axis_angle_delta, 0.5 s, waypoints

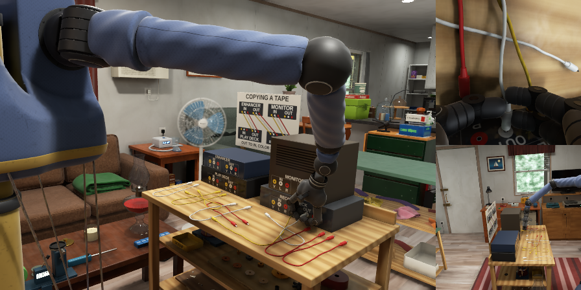R 742 -537 826, 21 38 -90, 15 90 42, 1, tips 0 -14 158, 15 5 159, -15 13 159. Base. Camera -413 -1041 1319, 77 61 -18, 62 -78 3

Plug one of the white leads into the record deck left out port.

position: 1.2 -0.3 0.2; rotation: 0.07 0.63 0.77 0.5; gripper: 0.0; thumb: 0.0 1.2 -0.7; index: 0.0 -0.9 -0.6; middle: 0.0 -1.0 -0.5
base: 0.0 0.0 0.0
